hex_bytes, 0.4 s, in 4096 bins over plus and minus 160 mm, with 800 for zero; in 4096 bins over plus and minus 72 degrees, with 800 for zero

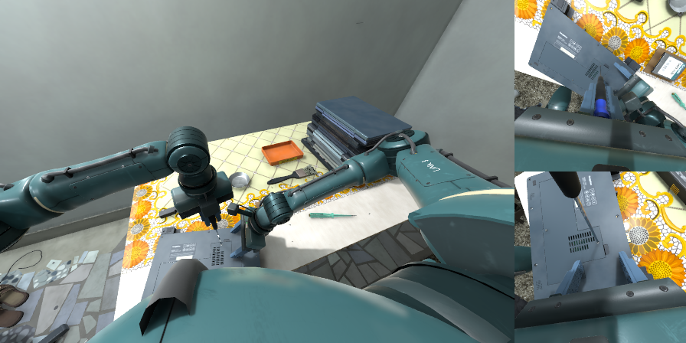R -69 534 227, -57 82 -5, -10 -1 99, 66. L -110 382 222, 0 100 0, 87 0 48, 17. Base. Head -20 45. Camera 573, 0 71 71, 100 0 0

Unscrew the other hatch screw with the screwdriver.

80080080080080080067080D81D7EC801801341FFF800800800800800
